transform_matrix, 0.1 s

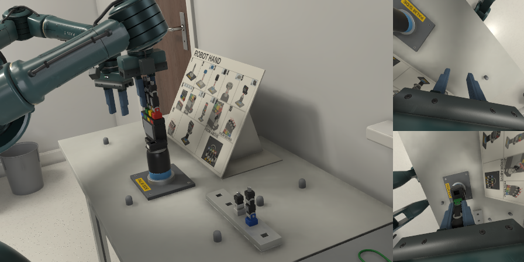R 457 -57 225, 2 0 -100, 99 -16 2, 16. L 461 151 153, 0 0 -100, -35 94 0, 40. Base. Camera -57 -1090 567, 50 79 -36, 82 -56 -10
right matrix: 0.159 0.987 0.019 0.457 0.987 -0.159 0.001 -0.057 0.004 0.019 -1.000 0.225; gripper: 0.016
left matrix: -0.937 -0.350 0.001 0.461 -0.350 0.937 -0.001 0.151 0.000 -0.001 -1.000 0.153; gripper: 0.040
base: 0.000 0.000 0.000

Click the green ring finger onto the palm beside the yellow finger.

right matrix: 0.158 0.987 0.013 0.455 0.987 -0.158 0.000 -0.057 0.002 0.012 -1.000 0.215; gripper: 0.007
left matrix: -0.937 -0.350 0.001 0.461 -0.350 0.937 -0.001 0.151 -0.001 -0.001 -1.000 0.153
